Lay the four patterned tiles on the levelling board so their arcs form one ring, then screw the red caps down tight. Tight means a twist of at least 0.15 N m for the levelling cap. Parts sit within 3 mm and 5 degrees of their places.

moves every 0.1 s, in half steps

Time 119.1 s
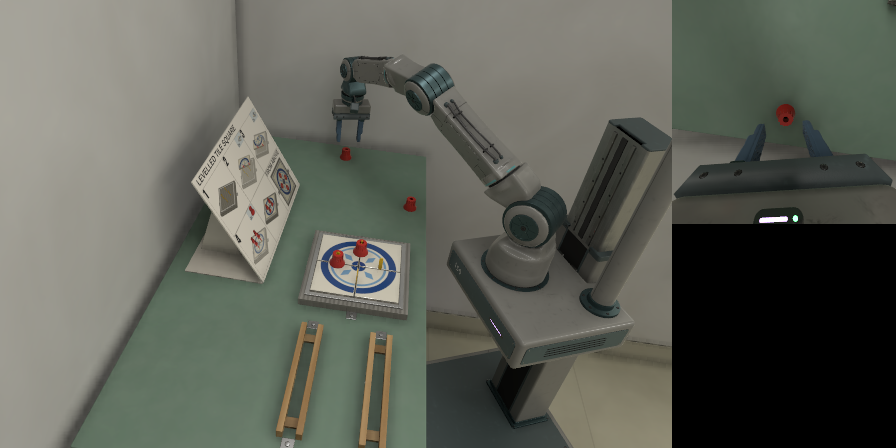C538 R522719623500600500401500487052e561637547

hold
R500500500
hold
hold
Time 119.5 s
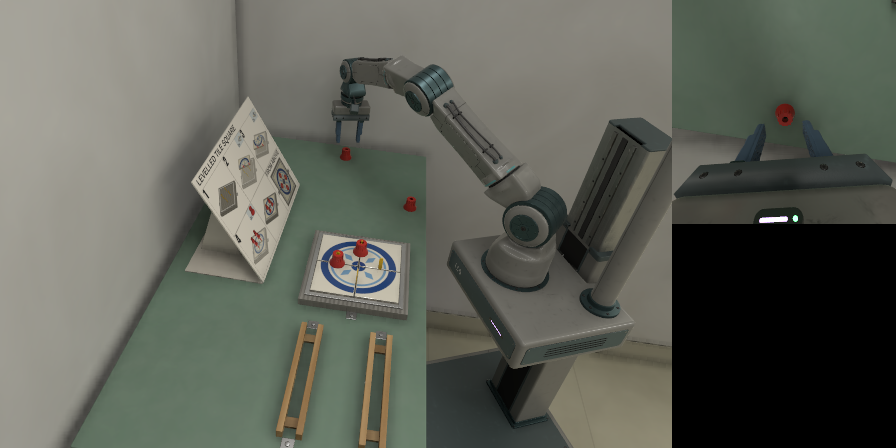C538 R522719623500600500401500487052e561637547

R499522497
R499544497
R499552497
R500542500
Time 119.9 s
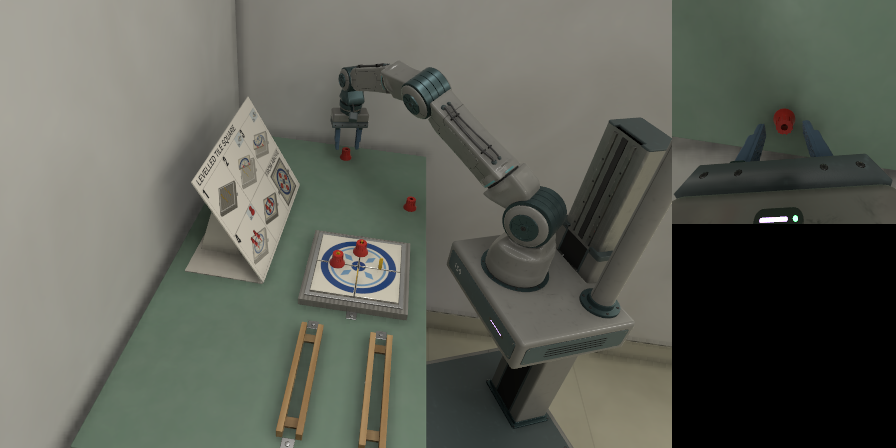C538 R522726623500600500401500487052e560640548

R500522500
R500508500
hold
R501500498500500500462
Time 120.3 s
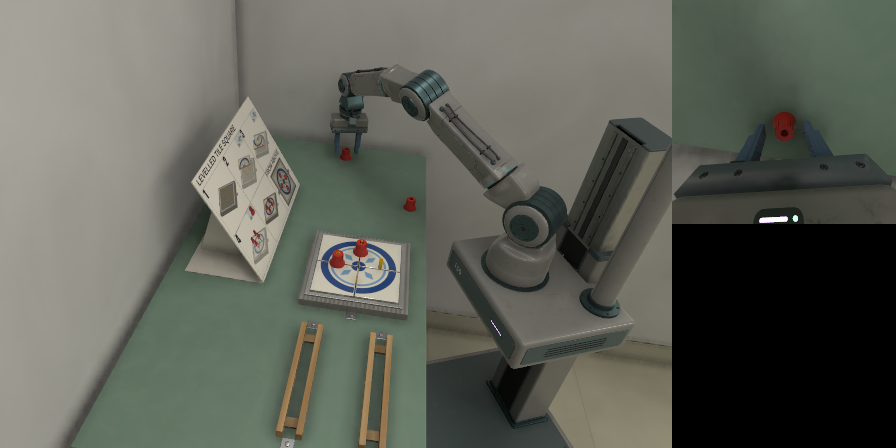C538 R522729623500600500401500487052e559641549

hold
hold
hold
hold
hold
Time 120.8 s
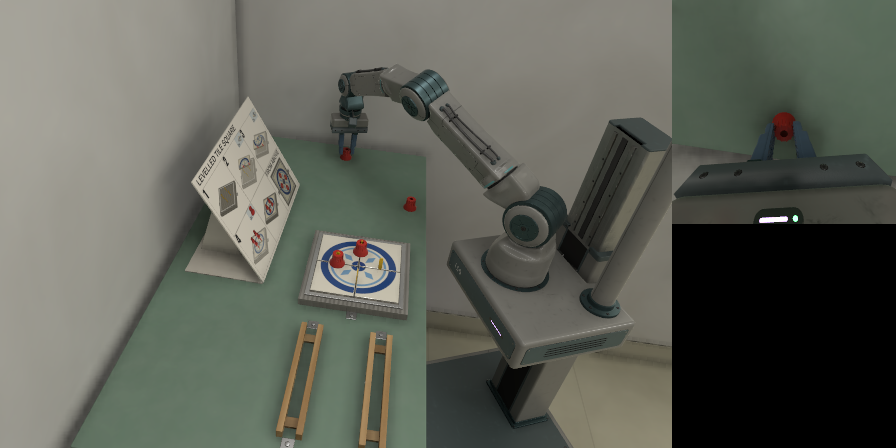C538 R522729623500600500401500487025e559641548

R500470500
R501438498500498500500
R502412486500488500500
R503410470500472500500
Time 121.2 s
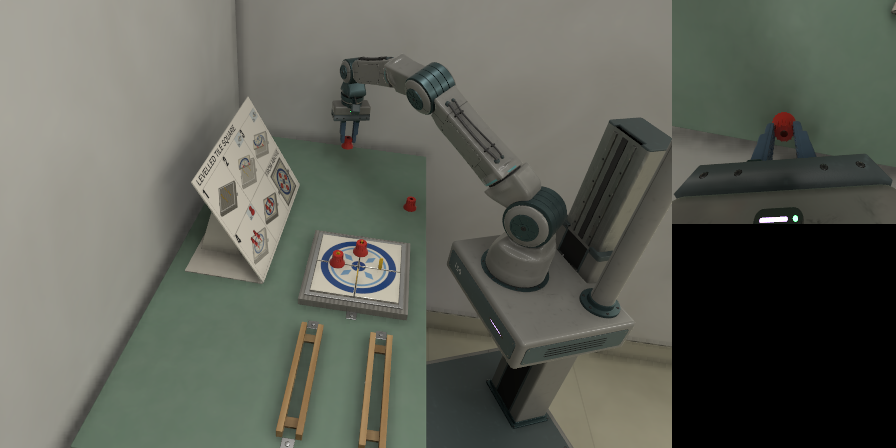C538 R522716621500600500402500480025e561636546

R506432443500444500500
R511462420500422500500
R512486409501412498500
R511498407499410497500
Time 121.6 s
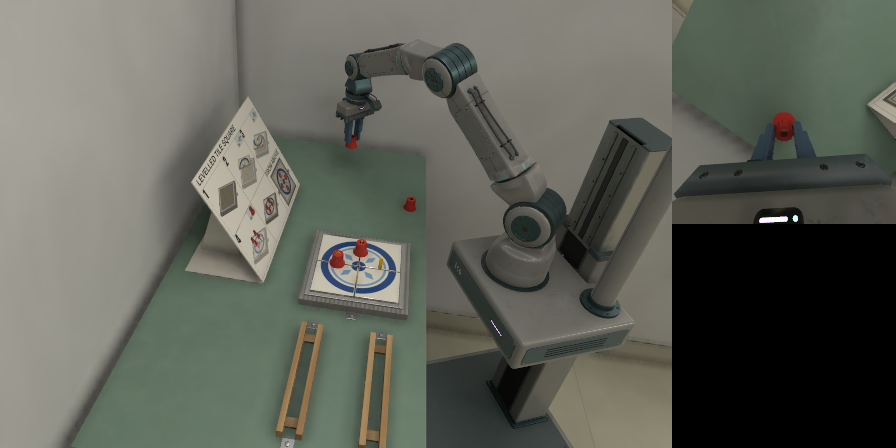C538 R524709604500600501428500430025e568620535

R511502407499408497500
R512502409500408500500
R511502407500408500500
R511502407499410497500
